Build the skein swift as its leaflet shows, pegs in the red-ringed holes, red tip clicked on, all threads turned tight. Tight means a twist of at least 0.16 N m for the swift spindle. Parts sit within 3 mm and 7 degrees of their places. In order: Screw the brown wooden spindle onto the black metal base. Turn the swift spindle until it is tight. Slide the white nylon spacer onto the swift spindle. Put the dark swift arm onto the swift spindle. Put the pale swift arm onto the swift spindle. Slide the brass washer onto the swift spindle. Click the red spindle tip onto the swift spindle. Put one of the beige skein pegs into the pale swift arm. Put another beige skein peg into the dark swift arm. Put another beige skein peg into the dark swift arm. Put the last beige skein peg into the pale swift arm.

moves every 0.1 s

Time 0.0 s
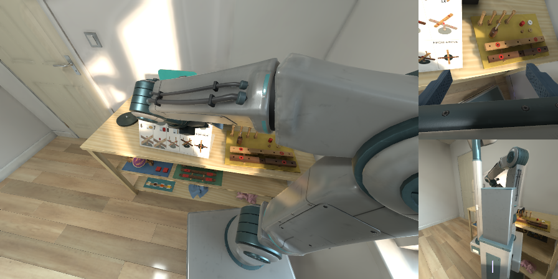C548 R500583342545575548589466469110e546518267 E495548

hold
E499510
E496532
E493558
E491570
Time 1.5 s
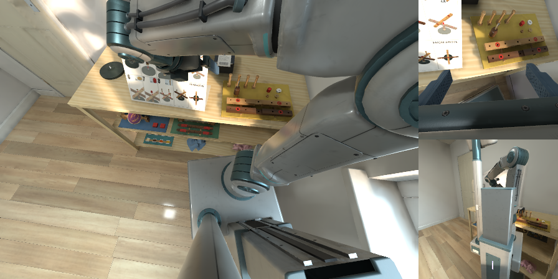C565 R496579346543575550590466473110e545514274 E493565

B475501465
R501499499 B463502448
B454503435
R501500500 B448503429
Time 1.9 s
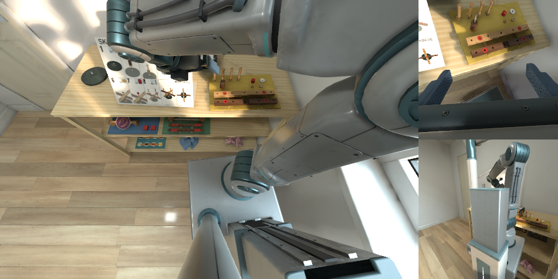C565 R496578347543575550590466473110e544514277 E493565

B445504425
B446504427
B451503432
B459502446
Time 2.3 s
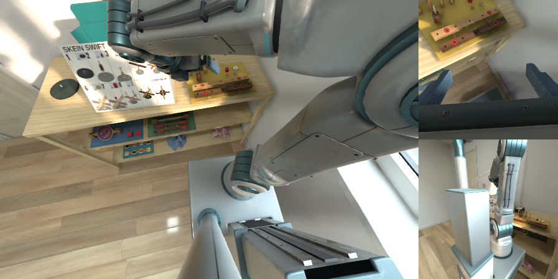C565 R496578347543575550590466473110e545514276 E493565

B470501459
B482501475
R499500501
B499500499
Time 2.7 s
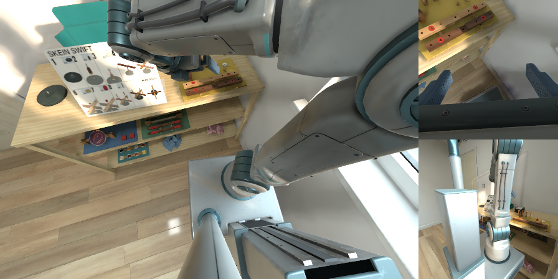C565 R496578347543575550590466473110e545514274 E493565

R499500500 B500500500
B498500497
B496500494
B495500492
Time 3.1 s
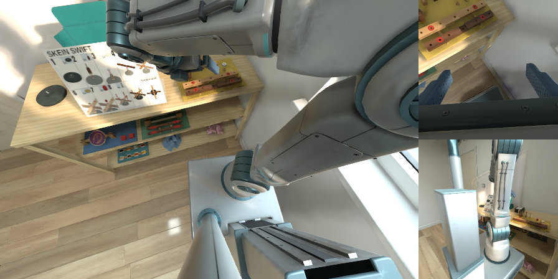C565 R496578346543575550590466473110e545514274 E493565

B494500491
B493500490
B492500489
B492500488
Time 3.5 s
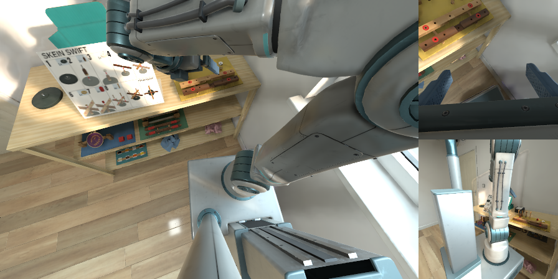C565 R496578346543575550590466473110e545514274 E493565

B491500488
B491501487
B490501486
B489501485
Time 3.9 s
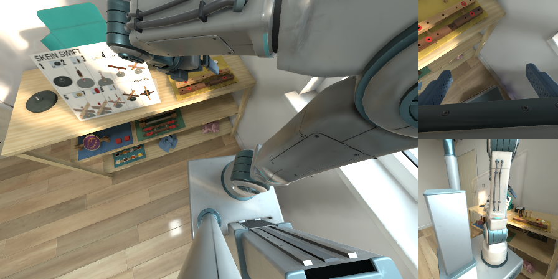C565 R496578346543575550590466473110e545514274 E493565

B489501486
B489501485
B489501485
B488501484
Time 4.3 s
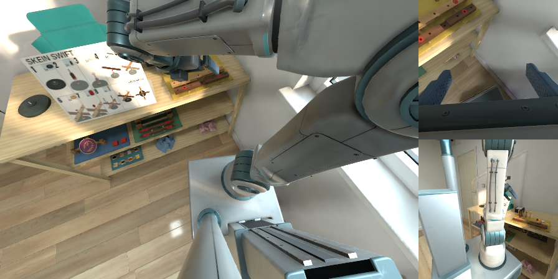C565 R496578346543575550590466473110e545514274 E493565

B488501485
B488501485
B488501485
B489501485
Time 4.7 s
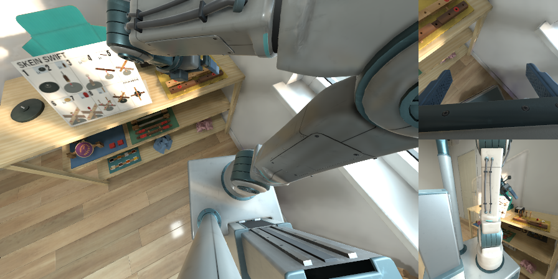C565 R496578346543575550590466473110e545514275 E493565

B489500485
B489500486
B490500486
B491500487
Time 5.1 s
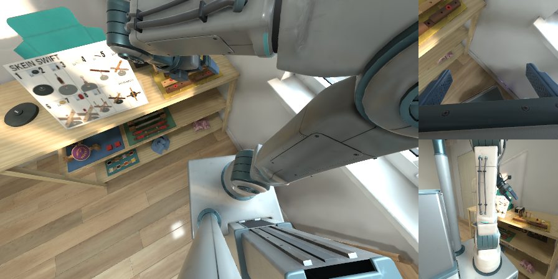C565 R496578347543575550590466473110e545514275 E493565

B491500487
B491500487
B492500489
B494500491
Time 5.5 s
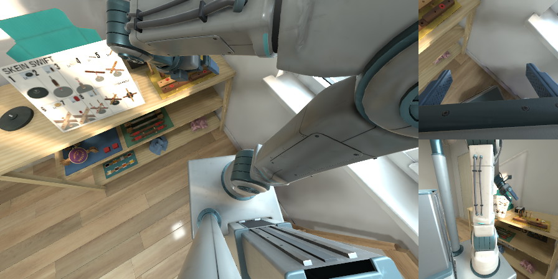C565 R496578346543575550590466473110e545514274 E493565

B495500492
B495500492
B496500494
B497500495
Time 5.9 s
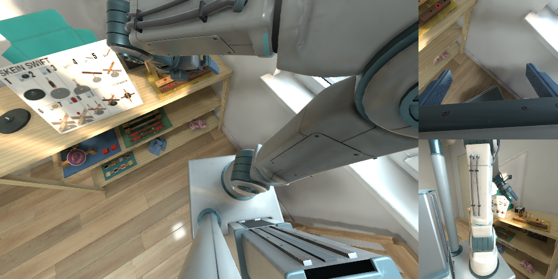C565 R496578347543575550590466473110e545514274 E493565

hold
hold
hold
hold
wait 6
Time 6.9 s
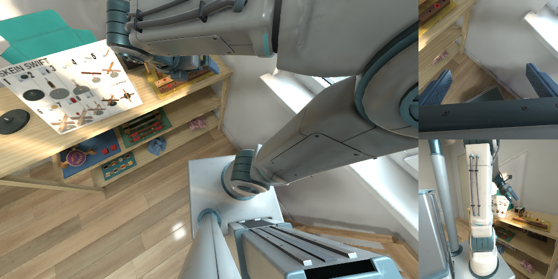C565 R496578346543575550590466473110e545514274 E493565

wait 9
B500500502
B501500505
B502500511
B504500517
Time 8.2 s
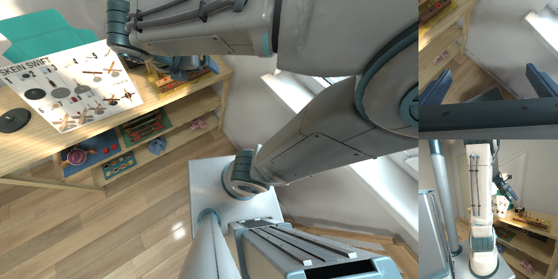C565 R496578346543575550590466473110e545514274 E493565

B504500522
B505500526
B506500531
B508500536
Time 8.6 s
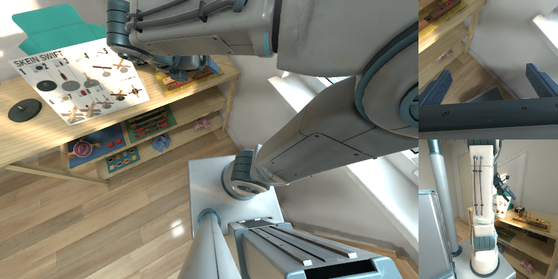C565 R496578346543575550590466473110e545514274 E493565

R499500500 B509500540
B509500544
B510500549
B511501554
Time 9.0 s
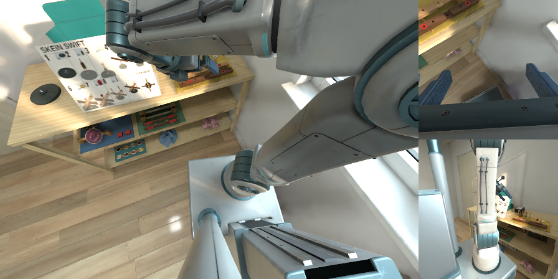C565 R496578346543575550590466473110e545514274 E493565

B512501558
B512501562
B513501564
B514501569
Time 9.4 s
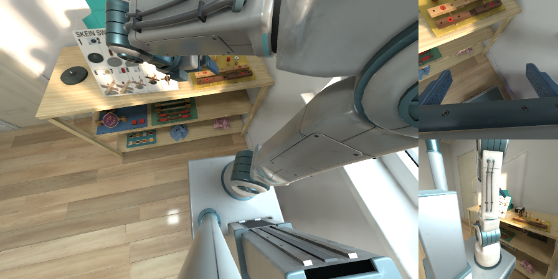C565 R496578346543575550590466473110e545514274 E493565

B515501572
B515501576
B516501578
B516501581
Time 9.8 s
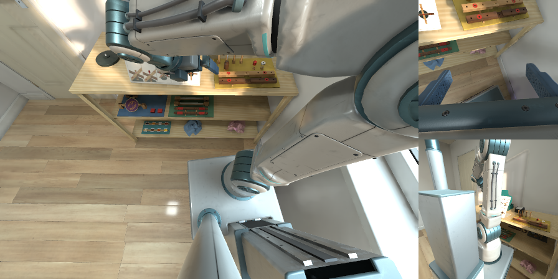C565 R496578346543575550590466473110e545514274 E493565

B517502584
B518502586
B518502588
B518502588
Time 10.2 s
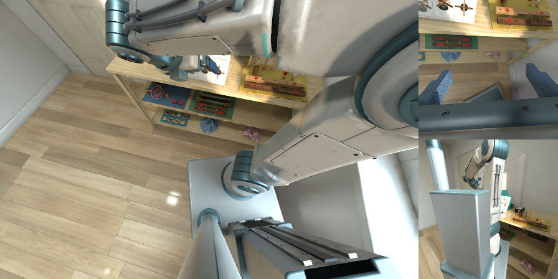C565 R496578346543575550590466473110e544514275 E493565

B518502591
R499500499 B519502592
B519502593
B519502594
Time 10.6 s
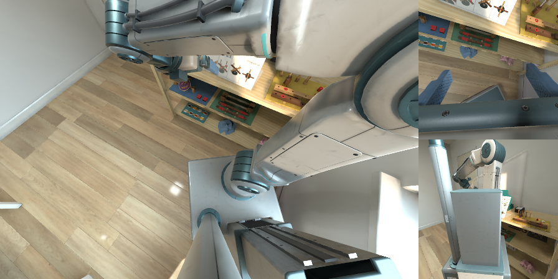C565 R495578346543575550590466473110e544514275 E493565

B519502594
B519502595
B519502594
B519502594
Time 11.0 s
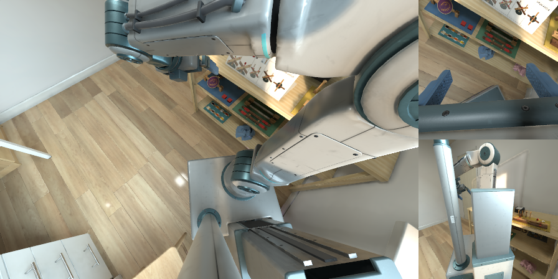C565 R495578346543575550590466473110e545514274 E493565

B519502593
B519502593
B519502592
B518502590
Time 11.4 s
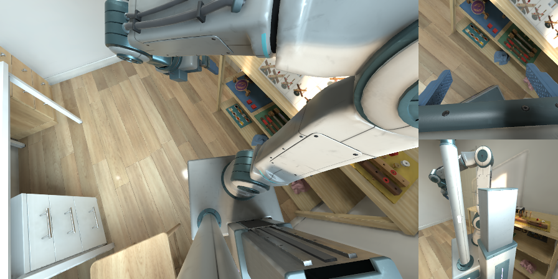C565 R495578346543575550590466473110e545514274 E493565

B518502588
B517502586
B517502584
B516502581
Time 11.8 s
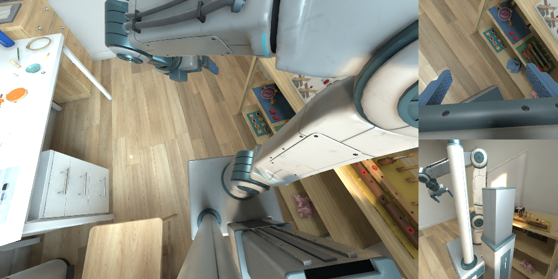C565 R495578346543575550590466473110e544514275 E493565

B516502579
B515502576
B515502573
R501500500 B514502569
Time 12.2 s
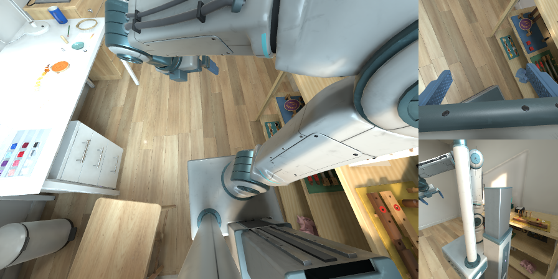C565 R495578346543575550590466473110e544514275 E493565

B513502566
B512502562
B512502558
B511502554
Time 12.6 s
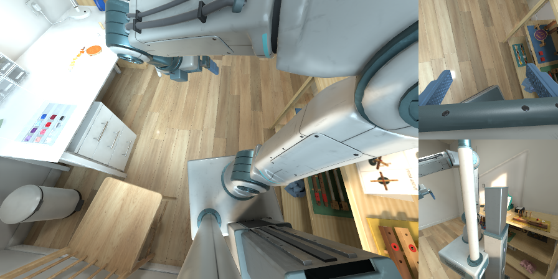C565 R496578346543575550590466473110e545514274 E493565

R500500501 B510502549
B508502546
B508502542
B507502537
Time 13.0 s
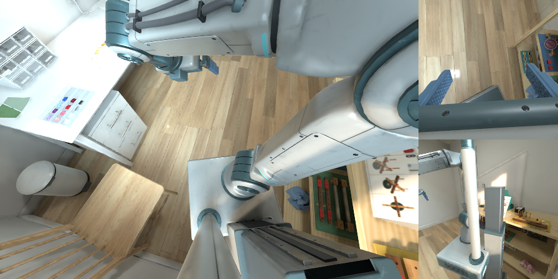C565 R495578346543575550590466473110e545514275 E493565

B506502532
R501500500 B505502526
B504502523
B503502519
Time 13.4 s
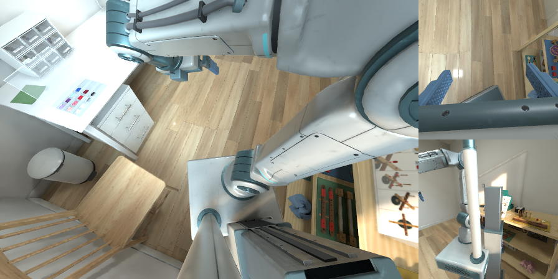C565 R496578346543575550590466473110e545514274 E493565

B502501514
B502501509
hold
B501501497
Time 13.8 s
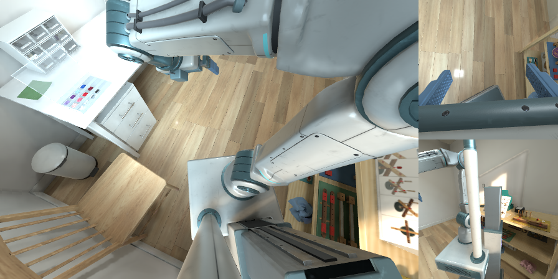C565 R496578346543575550590466473110e545514274 E493565

B502501491
B504501484
B506501478
R501500501 B508501470
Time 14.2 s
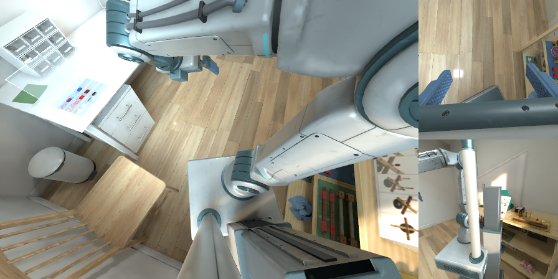C565 R496578346543575550590466473110e545514274 E493565

B509501464
B511501458
B512501452
B514501446
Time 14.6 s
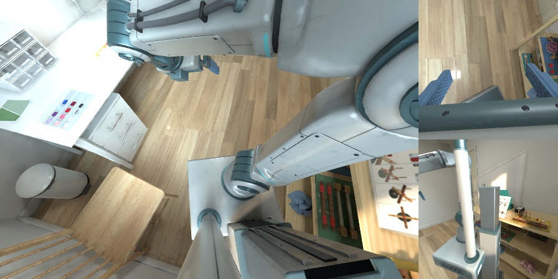C565 R496578347543575550590466473110e545514274 E493565

B515501439
B517500434
R501500501 B518500429
B519500424
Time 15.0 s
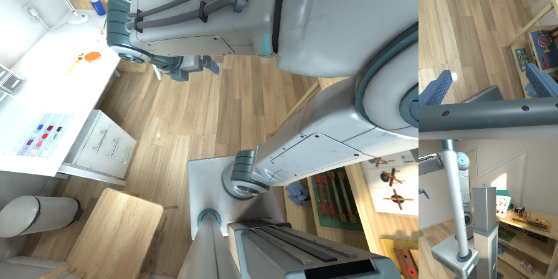C565 R496578347543575550590466473110e545514275 E493565

B520500420
B521499415
B522499410
B523499406
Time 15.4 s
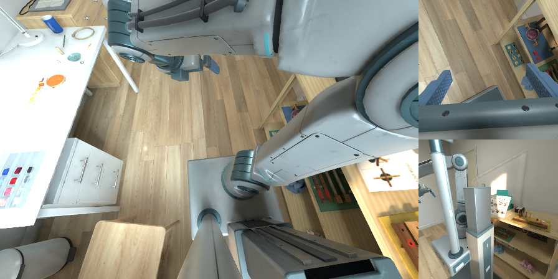C565 R496578347543575550590466473110e545514274 E493565

B524498405
B525498402
B525498399
B525498398
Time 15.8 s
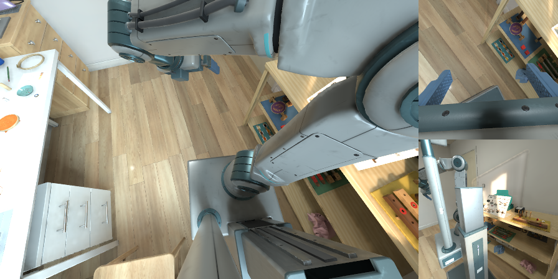C565 R496578347543575550590466473110e546514275 E493565

B525497396
B526497396
B527497396
B527497397
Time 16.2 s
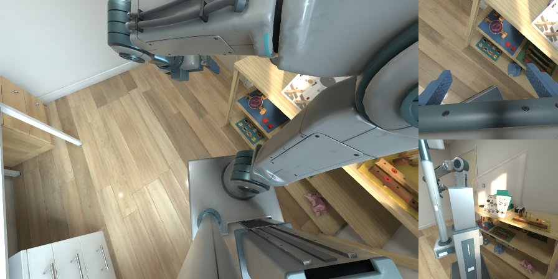C565 R496578347543575550590466473110e545514274 E493565

B527497396
B526497397
B526497399
B525497401
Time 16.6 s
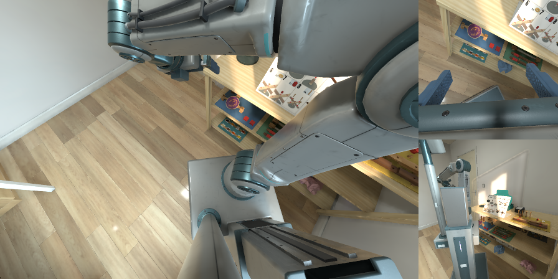C565 R496578347543575550590466473110e545514274 E493565

B525497404
B525497406
B525497409
B524497412
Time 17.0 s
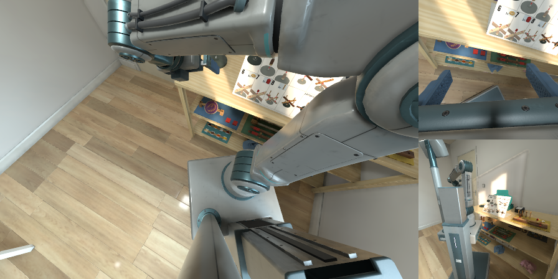C565 R496578347543575550590466473110e545514274 E493565

B522497416
B521497421
B520497425
B520497430
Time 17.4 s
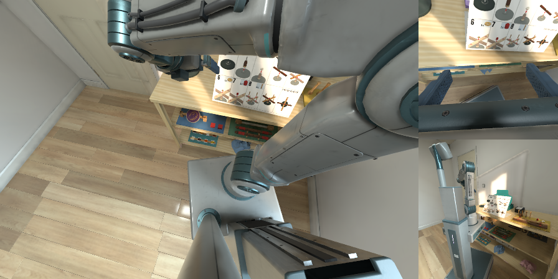C565 R496578347543575550590466473110e545514274 E493565

B518497434
B517498440
B515498445
B515498449
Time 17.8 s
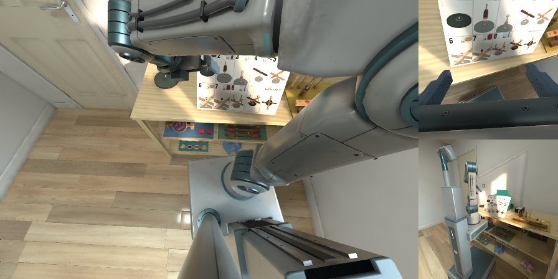C565 R496578347543575550590466473110e545514274 E493565

B513498452
B512498458
R500500499 B510498464
B508498469
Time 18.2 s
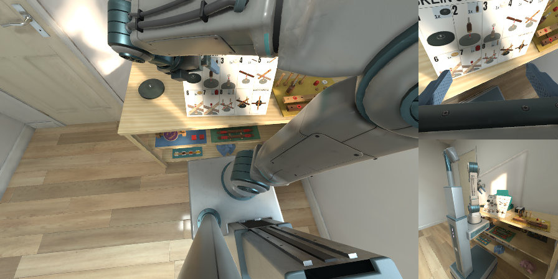C565 R496578347543575550590466473110e545514274 E493565

B506498474
B505498479
R499499500 B504498485
R499500500 B503498491
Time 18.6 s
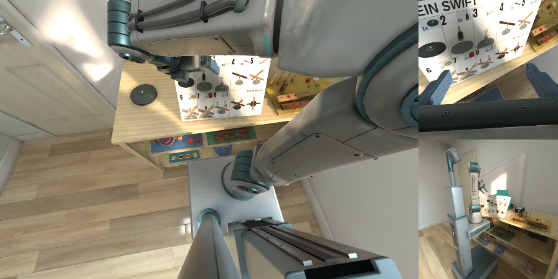C565 R496578347543575550590466473110e545514274 E493565

hold
hold
hold
R517502502498504503460 B500500500
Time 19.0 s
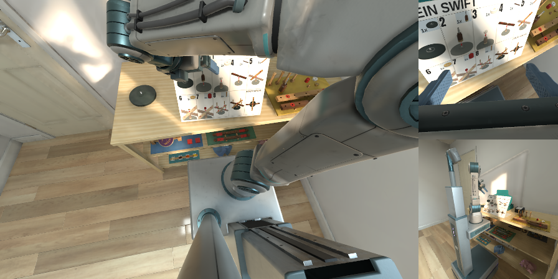C565 R496578346543575550590466473110e545514274 E493565

R534505505496508506460
R551507507495511509460
R555508508495512510476
R557508508494513510500
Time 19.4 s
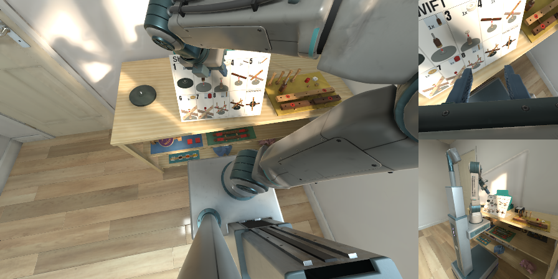C565 R513581349541582540589474462047e556515270 E493565

R557508508494513510500e528508487
R557508508495513510500e525508488
R557508508495514510500e521507489
R557508509495514510500
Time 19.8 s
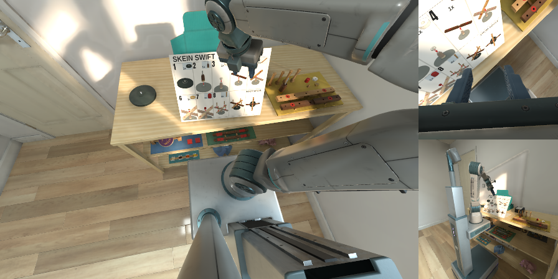C565 R533584351535589528585482450047e565518264 E493565

R556509511496515510500
R555510514496516510500
R554511516496517509500
R552513520496517509500e487494517
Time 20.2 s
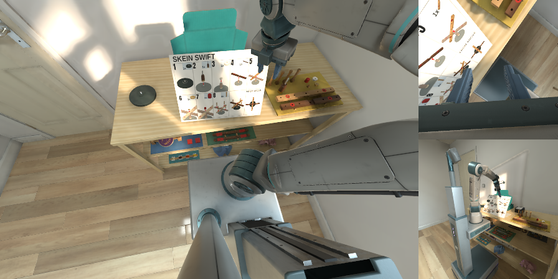C565 R555587356527595516574490434047e566519264 E493565

R548515522497517509500
R538513520498515507500
R527510516499512504500e470492526
R520508514500510503500e473494525
